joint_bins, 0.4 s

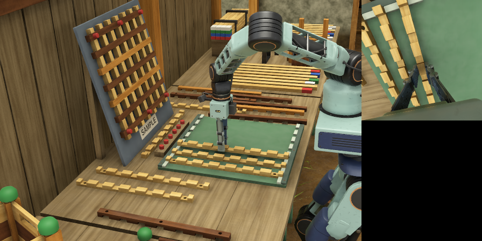R joints 126 -60 117 121 74 54 -55, 435 26 43, 0 1 -100, 0 -100 -1, 21. Torso joints 385. Base. Camera -4 1531 873, 33 -84 -42, -94 -34 -6

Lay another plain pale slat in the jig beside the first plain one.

129 126 131 128 131 126 127 21 128 128 128 128
